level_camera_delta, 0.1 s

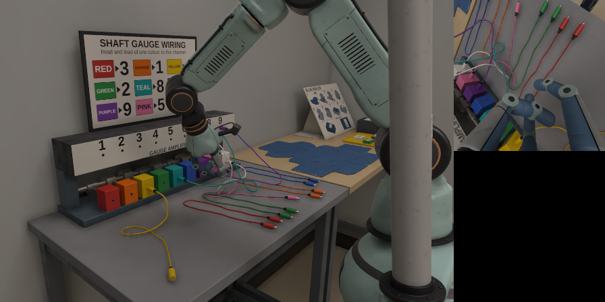R -24 311 905, 32 87 39, -44 50 -75, 26, tips 0 28 102, 15 8 146, -16 9 146. Base. Camera 1295, 0 27 96, 100 -1 0

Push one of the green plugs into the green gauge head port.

R535504502504535504499t500500500i500500500m500500500
